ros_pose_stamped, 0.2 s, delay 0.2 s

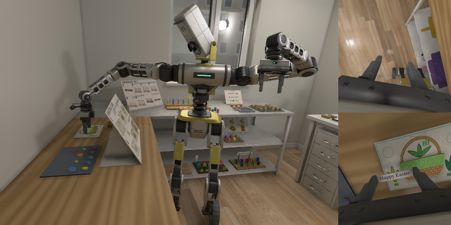R 183 -692 49, 2 -2 -100, -95 -32 -1, 83. L 346 269 383, 34 -6 -94, -17 -99 0, 60. Base. Camera 1162 -45 495, -95 -13 -29, -15 99 4
right_pose: {position: {x: 0.1828, y: -0.6916, z: 0.0494}, orientation: {x: 0.813, y: -0.582, z: 0.015, w: 0.005}}
right_gripper: {position: 0.0831}
left_pose: {position: {x: 0.3461, y: 0.2685, z: 0.3831}, orientation: {x: 0.981, y: -0.085, z: 0.173, w: 0.016}}
left_gripper: {position: 0.0596}
base: {forward: 0.0000, left: 0.0000, turn_left: 0.000}

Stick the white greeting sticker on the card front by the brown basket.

right_pose: {position: {x: 0.1078, y: -0.6673, z: 0.0491}, orientation: {x: 0.812, y: -0.576, z: 0.075, w: 0.051}}
right_gripper: {position: 0.0782}
left_pose: {position: {x: 0.3461, y: 0.2686, z: 0.3837}, orientation: {x: 0.981, y: -0.085, z: 0.173, w: 0.016}}
